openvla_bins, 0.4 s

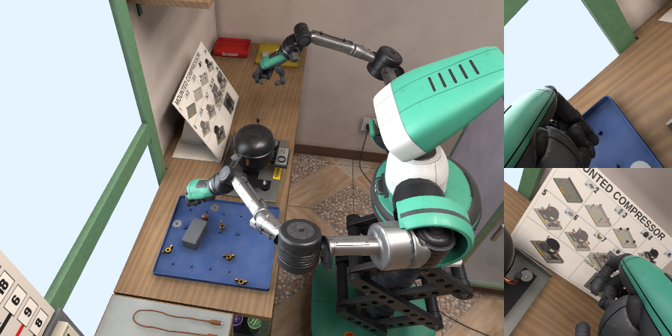R 62 -304 1401, 1 69 72, -99 -10 10, 25, tips 16 19 107, 17 74 108, 6 44 74, -10 40 66, -22 39 59. L -175 112 1259, -14 65 74, 95 29 -8, 0, tips 21 -44 80, 17 -47 124, 6 -43 74, -10 -40 66, -22 -39 60. Base. Camera 1848, 0 -69 -73

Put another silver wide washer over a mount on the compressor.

128 128 128 128 128 128 66 128 128 128 128 128 128 128 128 128 128 128 128 128 128 128 85 151 102 128 128 128 0 128 128 128 128 128 129 128 128 128 128 128 128 128 128 128 128 128 128
